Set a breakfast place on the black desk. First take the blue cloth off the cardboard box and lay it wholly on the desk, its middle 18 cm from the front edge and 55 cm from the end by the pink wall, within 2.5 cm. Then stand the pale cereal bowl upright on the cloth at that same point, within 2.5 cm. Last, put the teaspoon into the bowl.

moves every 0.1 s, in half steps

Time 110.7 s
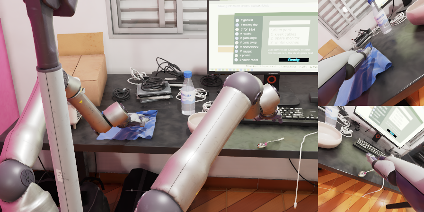C526 R586707612501600504539496592032t568610583i533654611m505664618r478655612 L465731661504598519480520404033t561386582i533341606m505330611r478340606

Rt493505497i501505495m500506493r499505494
R496500502t497501501 L498498500498500500500
R478500505500498498500 L482494506494500502500
R454500511m500501499 L462490513492500502500
R430500516502496498500t501500500 L445486521488500502500
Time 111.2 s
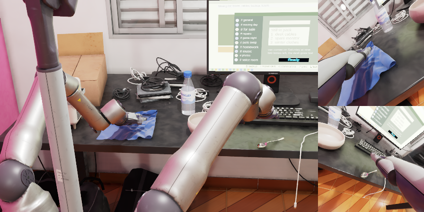C526 R580707613502600503538496592033t561614582i533659606m506670611r478660606 L461730662503599516480516403033t561386582i533341606m505330611r478340606

R415502520504492500500 L437486524484500504500
R407504520504492500500t499500500 L431482524484500504500
R405502522504492500500t496501500 L427482526482498506500
R407502522504492500500 L429482528484498506500
R405502522504492502500t498501500 L433486526484500504500
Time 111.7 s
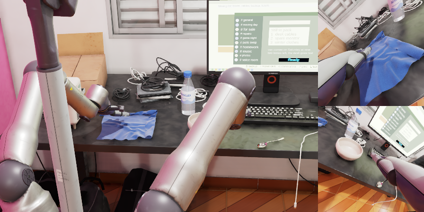C526 R556708619503600506531493595034t561614581i533659606m506670611r478660606 L443725669500600500480500402033t561386582i533341606m506330611r478340606

R405502524504492502500t497501500 L447502521488500504500
R405502524504492500500t499501500 L466520515
R405502524502492500500t502499500 L480530511
R403502522502492500500 L490528506
R405502524504492500500 L496520504
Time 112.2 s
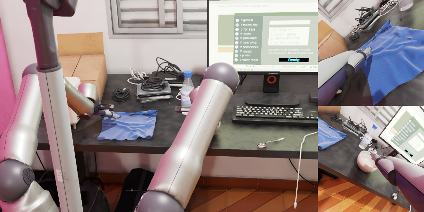C526 R530708625503600509524490596033t560615582i533659606m506670611r478660606 L434730672499600495480494402033t561386582i533341606m506330611r478340606

R403502524504492500500 L498516502500500500500
R407508528504492500500 L500514500
R413514536504492500500 L500514498
R421524546504492500500 L500512498
R429530552504492498500 Lm500504504
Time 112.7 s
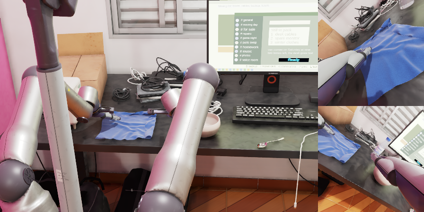C526 R505711634502599513517487598034t561614582i533659606m505670611r478660606 L434732673499600496480496402035t561386582i533341606m505327607r478340606

R435536556506492498500 Lm500504505
R436538558506492500500 Lm500505506
R436540560506492500500 Lm500506507
R436538560506492500500 Lm500506507
R436540558506492500500 Lm500506508
